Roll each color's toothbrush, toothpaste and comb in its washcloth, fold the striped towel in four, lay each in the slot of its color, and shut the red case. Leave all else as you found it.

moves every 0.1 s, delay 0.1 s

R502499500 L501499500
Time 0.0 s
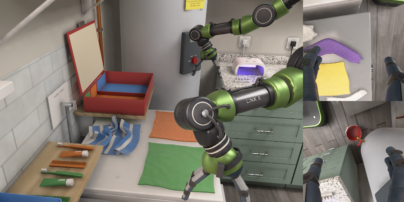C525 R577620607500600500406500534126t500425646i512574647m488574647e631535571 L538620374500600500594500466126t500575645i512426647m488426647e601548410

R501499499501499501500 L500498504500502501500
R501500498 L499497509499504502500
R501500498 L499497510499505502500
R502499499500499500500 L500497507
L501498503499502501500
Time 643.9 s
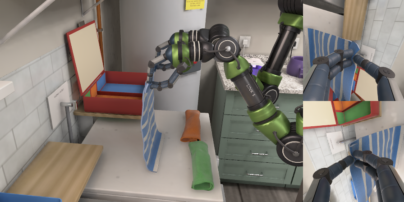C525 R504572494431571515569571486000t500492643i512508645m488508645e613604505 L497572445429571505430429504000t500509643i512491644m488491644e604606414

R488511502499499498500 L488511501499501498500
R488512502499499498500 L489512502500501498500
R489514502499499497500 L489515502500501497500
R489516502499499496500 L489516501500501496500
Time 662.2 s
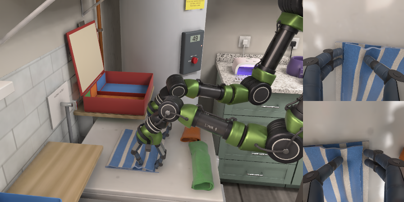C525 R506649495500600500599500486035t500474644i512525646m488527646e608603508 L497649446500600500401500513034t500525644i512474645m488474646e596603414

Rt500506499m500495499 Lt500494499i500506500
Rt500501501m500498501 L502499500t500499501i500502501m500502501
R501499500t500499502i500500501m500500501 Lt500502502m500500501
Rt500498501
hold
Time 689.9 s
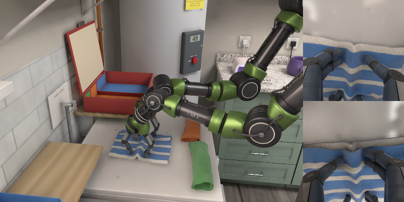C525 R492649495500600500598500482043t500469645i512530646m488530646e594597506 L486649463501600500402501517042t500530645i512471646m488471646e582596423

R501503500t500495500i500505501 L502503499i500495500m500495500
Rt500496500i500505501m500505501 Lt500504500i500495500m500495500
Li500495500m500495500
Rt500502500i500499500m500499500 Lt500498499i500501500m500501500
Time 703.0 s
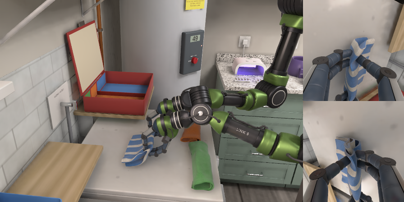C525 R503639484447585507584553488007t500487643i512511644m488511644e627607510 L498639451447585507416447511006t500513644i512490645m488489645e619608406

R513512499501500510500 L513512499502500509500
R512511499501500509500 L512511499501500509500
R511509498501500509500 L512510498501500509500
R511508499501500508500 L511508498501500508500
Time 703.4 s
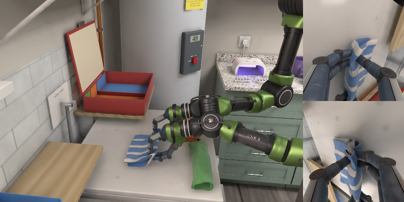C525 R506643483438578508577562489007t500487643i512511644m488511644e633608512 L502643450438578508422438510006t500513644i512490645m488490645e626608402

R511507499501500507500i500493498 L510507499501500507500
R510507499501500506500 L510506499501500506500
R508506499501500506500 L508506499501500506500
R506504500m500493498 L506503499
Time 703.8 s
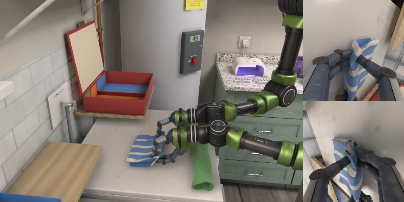C525 R509646483432573509572568490007t500487643i512511644m488511644e637608514 L505646450433573509427432510006t500513644i512490645m488490645e630608400

hold
Ri500493498
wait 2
Rm500493498 Lt500488495i500507497m500508497
R501499500t500510496i500494498m500494498 Lt500489495
Rt500507498i500496499m500496499 Lt500492497i500504499m500505499
R501498499t500506498i500497499m500497499 L500499500t500500499i500497501m500497501
Rt500504499i500499500m500499500 Lt500506501i500493502m500493502
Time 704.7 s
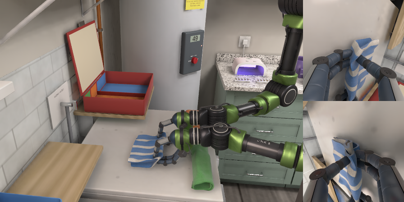C525 R510646483431572509571569490008t500486644i512511645m488510645e638608514 L506646450431572509429431509007t500513644i512489645m488489645e630607400

Rt500499500i500504501m500504501 Lt500506501i500493501m500493501
Rt500495502i500506502m500507502 Lt500505501i500494501m500494501
Rt500495501i500506501 L501499500i500497500m500497500
Rt500496501m500505501 Lt500501500i500499500m500499500
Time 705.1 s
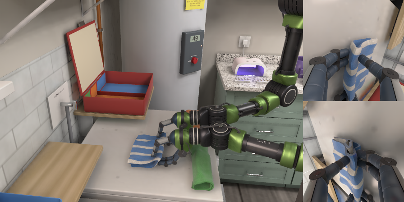C525 R510646483431572509571569490016t500483645i512516646m488516646e638608514 L505646450431572509429431509020t500519645i512482647m488482647e630607400

Rt500496500i500504500m500504500 Lt500502500i500498500m500498500
R501499500 L501499500
R501498500t500496500i500504500m500504500 L501498500t500504500i500496500m500496500
R501497500 L502498500
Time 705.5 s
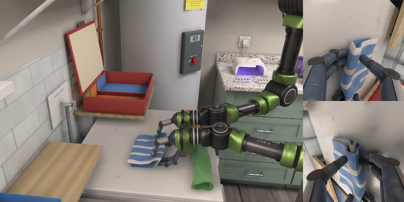C525 R510646483431572509571570490025t500479645i512520646m488520646e638608514 L506646450431572509429431509025t500521645i512480647m488479647e630607400

R501497500t500496500i500504500m500504500 L502497500t500503500i500496500m500497500
R502497500m500503500 L502497500t500503500i500497500m500497500
R503497500t500496500i500504500m500504500 L502496500t500504500i500496500m500497500
R503496500 L503496500m500497500
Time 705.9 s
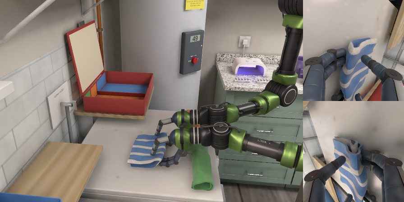C525 R510645483431572509571570490033t500474645i512524646m488524647e638608514 L506645450431572509429431509033t500525646i512476647m488476647e631607399

R504495500t500496500i500504500m500504500 L504495499t500503500i500496500m500497500
R505495499500499499500 L506495499499501499500t500502500m500497500
R507494499500499498500t500497500i500503500m500503500 L507494499t500503500i500497500m500497500
R508494499500500497500 L508494499499500498500
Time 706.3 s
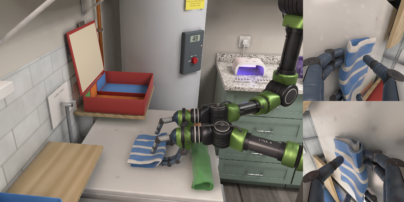C525 R511644482431572509572569490041t500470646i512528647m488528647e639608515 L507644450432573509428431510040t500529646i512472647m488472647e632607399

R508493499t500498500i500503500m500503500 L508493499500500498500t500503500i500497500m500497500
R508493499500500497500m500502500 L508493499500500497500
R508493499500500497500t500498500i500503500m500502500 L508492499500500497500t500502500i500497500m500498500
R508492499500500497500 L508492499499500497500
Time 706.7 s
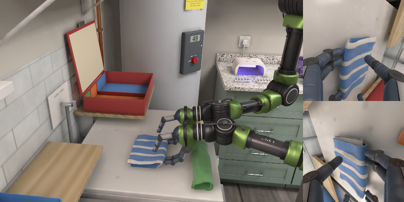C525 R514642482434575509574567490046t500468646i512531647m488531647e640608516 L510642449434574509426433510046t500532646i512469647m488469647e633607398

R508492499499500497500t500498500m500502500 L508492499499500496500t500502500m500498500
R508491499499500496500i500501500 L508492499499500496500
R508491499499500496500 L508492499500500496500
R506493499500500497500 L506494500
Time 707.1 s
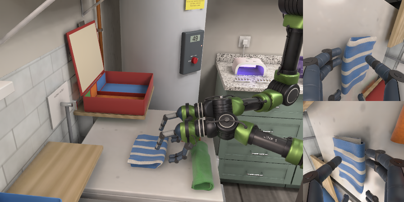C525 R517639482437577508577563489049t500466646i512532647m488532647e641608516 L512639449437577508423437511049t500534646i512468647m488468647e634607397

hold
hold
hold
R502491500499499498500t500498500i500502500m500502500 L503490497499499499500t500502500i500497500m500498500
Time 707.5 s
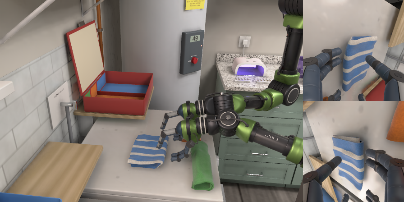C525 R518638482439579508578562490049t500466645i512533647m488533647e641608516 L513638449439578509422438511049t500534645i512468647m488467647e634607397

R504482499498499496500t500496500i500504500m500504500 L505481493499498498500t500504500i500496500m500496500
R506476498497499494500t500496500i500504500m500504500 L506474489499496498500
R507477497497499493500t500496500i500504500m500504500 L506474486500495498500t500503500i500497500m500497500
R508481497496498492500t500497500i500504500m500503500 L506475484500494498500t500502500i500497500m500498500
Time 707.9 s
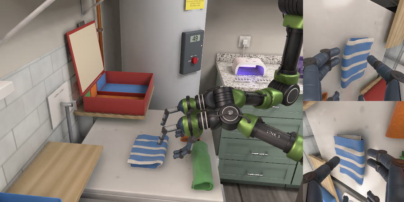C525 R519631481444582505582557489057t500462645i512536647m488536647e641608516 L515631446440580506421440508056t500537645i512464647m488464647e635607396

R508485496496498492500t500496500i500504500m500504500 L506476481500494498500t500503500i500497500m500497500
R510490493495498491500t500496500i500504500m500504500 L506476478500492498500
R512493489495498491500t500496500i500504500m500504500 L507476474500490497500t500503500i500497500m500497500
R515496483494498490500t500496500i500504500m500504500 L508476468499488497500
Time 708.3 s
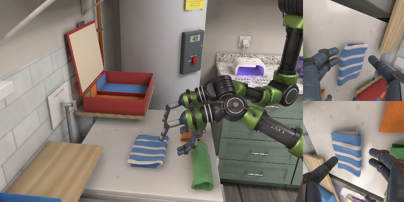C525 R523628479453588499587547488066t500458645i512541647m488541647e639608515 L517623438442582501418442501062t500540645i512461647m488461647e637606396

R516497478494497489500t500496500i500504500m500504500 L508477463499486496500t500503500i500497500m500497500
R517497473493497489500t500496500i500504500m500504500 L507477458500484496500
R517497469492497488500t500496500i500504500m500504500 L506478456500483496500t500502500i500498500m500497500
R518498468492498488500t500496500i500504500m500504500 L506479456500483497500
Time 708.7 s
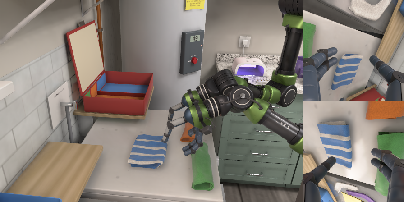C525 R528627470464593491593534487075t500453646i512545647m488545647e636608513 L519615424447584491417446486067t500543645i512459647m488458647e637607398

R518498468492498488500t500496500i500504500m500504500 L507481457500484497500
R518498469493499489500t500497500m500504500 L507484459501485497500i500499500
R517499471493499490500t500497500i500504500m500504500 L506487463501486497500
R515500475494499491500 L506490467500488498500
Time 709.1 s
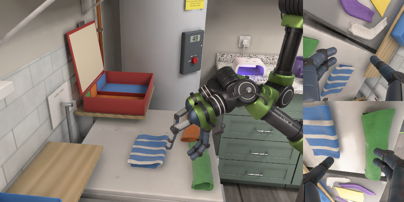C525 R534626458477596482597520487083t500449646i512549647m488550647e631608510 L521609409453586483419450470069t500543645i512458647m488457647e636607400

R514503478494499492500t500497500i500503500m500503500 L506492471500489498500
R513506480495499492500 L506494474500491498500
R512508480495499493500t500498500i500502500m500502500 L505494476500491498500
R512511481495499493500 L505495478500492499500
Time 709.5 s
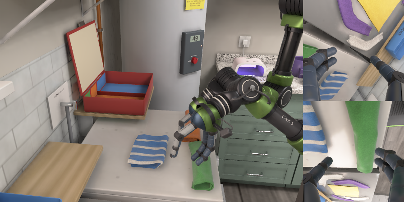C525 R539628450487596475599510487089t500447646i512552647m488552647e629607509 L523607399457588478422452461069t500543645i512458647m488457647e635607401

R511514482495500493500t500498500i500502500m500502500 L505495479500493499500
R511516483496500494500 L505497481500494499500
R510516485496500495500t500499500 L504497484500495499500
R507511490 L503498489500496500500
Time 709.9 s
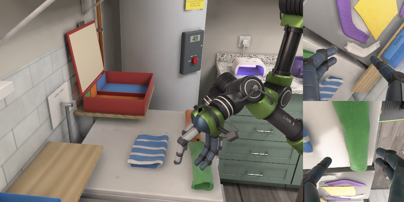C525 R543634444494595470599502487092t500445646i512554647m488554647e629607508 L524606392460588475424453454069t500543645i512458647m488457647e634607402

R504505495499500498500
R502501499
hold
hold
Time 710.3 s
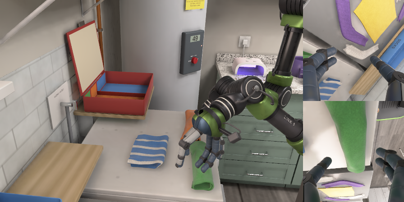C525 R543635443496595470599500486092t500445646i512554647m488554647e629607508 L524606391460588474425453453069t500543645i512458647m488457647e634607403

hold
hold
L501500501
hold
hold
L501499501
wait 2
R501505501t500502500i500499500m500499500
R502510501499500500500t500506500i500496500m500496500
R502514502t500501500i500499500m500499500
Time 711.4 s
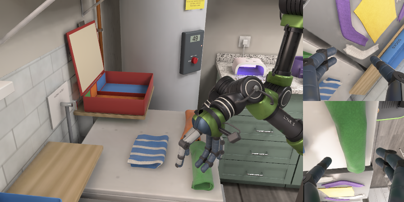C525 R543636443496595470599500487091t500446646i512553647m488554647e629607508 L524606391460588474425453453069t500543645i512458647m488457647e634607402

R502514502t500506500i500495500m500495500
R502513502t500501500i500498500m500498500
R502512501t500504500i500497500m500498500
R501511500t500499500i500499500
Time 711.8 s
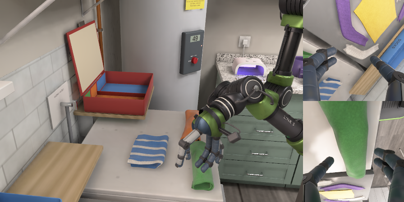C525 R544641443496595469599500487082t500450646i512550647m488550647e631608509 L524606391460588474425453453069t500543645i512458647m488457647e634607402

R501510500t500500499m500501500
R501509500t500499500i500499500m500498500
R501509501t500501500
R501509501t500504500i500497500
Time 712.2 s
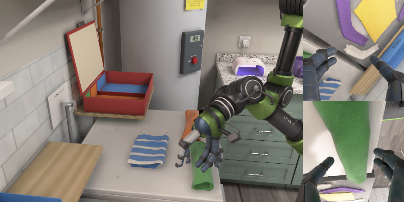C525 R544645443496595469599500487082t500450645i512549647m488549647e631608510 L524606391460588474425453453069t500543645i512458647m488457647e634607402

R501508501t500501500i500498500m500498500
R501507500t500504500i500497500m500497500
R501506500t500499500i500499500m500499500
R501504500i500501500
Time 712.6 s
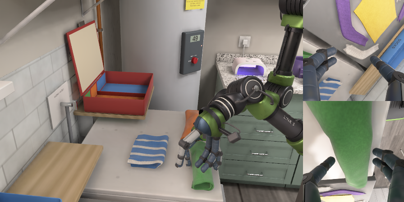C525 R544648443496595469599500487076t500454645i512546647m488547647e632608510 L524606391460588474425453453069t500543645i512458647m488457647e634607402

Ri500501500
hold
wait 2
Rt500505500i500495500m500495500
hold
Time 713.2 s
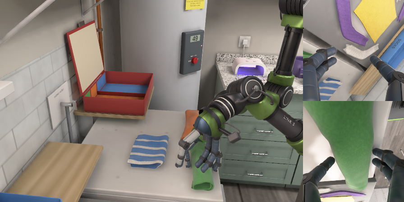C525 R544649443496595469599500487076t500453645i512546647m488546647e632608510 L524606391460588474425453453069t500543645i512458647m488457647e634607402

Rt500505500i500495500
Rt500505500i500495500m500495500
Rt500505500i500495500m500495500
Rt500505500i500495500m500495500
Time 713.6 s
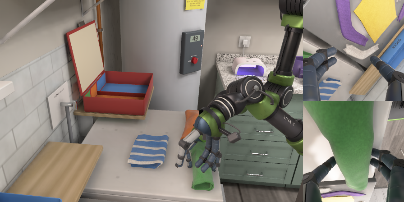C525 R544649443496595469599500487063t500459645i512540647m488540647e632608510 L524606391460588474425453453069t500543645i512458647m488457647e634607402

Rt500505500i500495500m500495500
Rt500505500i500495500m500495500
Rt500505500i500495500m500495500
Rt500505500i500495500m500495500
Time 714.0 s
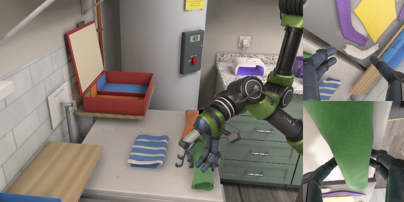C525 R544649443496595469599500487054t500464646i512535647m488535647e632608510 L524606391460588474425453453069t500543645i512458647m488457647e634607402

Rt500505500i500495500m500495500
Rt500505500i500495500m500494500
Rt500501500i500495500
Rt500499500i500494500m500494500
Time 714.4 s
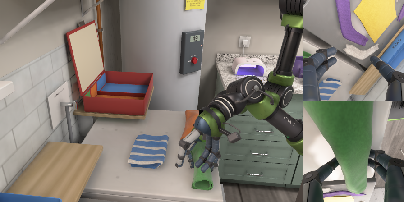C525 R544649443496595469599500487048t500467646i512531647m488532647e632608510 L524606391460588474425453453069t500543645i512458647m488457647e634607402

Rm500494500
Ri500494500m500493500
Ri500494499m500493499
Rt500501500i500494500m500493499
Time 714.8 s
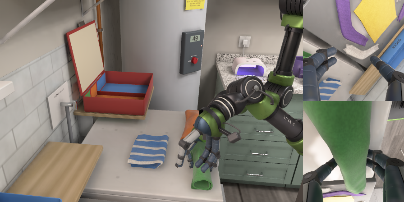C525 R544649443496595469599500487047t500463646i512526647m488528648e632608510 L524606391460588474425453453069t500543645i512458647m488457647e634607402

Ri500493499m500492499
Rt500501499
Rt500501499i500493499m500493499
Ri500494499m500493499
Rt500501500i500494500
